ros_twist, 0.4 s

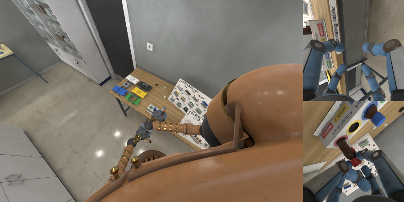R 470 -333 914, 41 -71 -57, 28 -50 82, 0, tips 0 34 121, 19 3 180, 0 45 179, -19 3 180. L 429 -150 782, 40 -71 -57, -82 1 -58, 69, tips 0 44 179, 45 0 178, 0 -45 179, -44 0 179. Base. Head -25 57. Camera 96 -31 1853, 49 -23 -84, -42 -91 0

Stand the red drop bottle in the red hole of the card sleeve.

right_twist: {linear: {x: 0.001, y: 0.000, z: -0.056}, angular: {x: 0.00, y: 0.00, z: 0.00}}
right_gripper: {position: 0.000}
right_thumb: {thumb_x: 0.000, thumb_y: 0.000, thumb_z: 0.000}
right_index: {index_x: 0.000, index_y: 0.000, index_z: 0.000}
right_middle: {middle_x: 0.000, middle_y: 0.000, middle_z: 0.000}
right_ring: {ring_x: 0.000, ring_y: 0.000, ring_z: 0.000}
left_twist: {linear: {x: 0.000, y: 0.000, z: 0.000}, angular: {x: 0.00, y: 0.00, z: 0.00}}
left_gripper: {position: 0.070}
left_thumb: {thumb_x: 0.000, thumb_y: 0.000, thumb_z: 0.000}
left_index: {index_x: 0.000, index_y: 0.000, index_z: 0.000}
left_middle: {middle_x: 0.000, middle_y: 0.000, middle_z: 0.000}
left_ring: {ring_x: 0.000, ring_y: 0.000, ring_z: 0.000}
cmd_vel: {linear: {x: 0.000, y: 0.000}, angular: {z: 0.000}}
head: {pan: 0.00, tilt: 0.00}
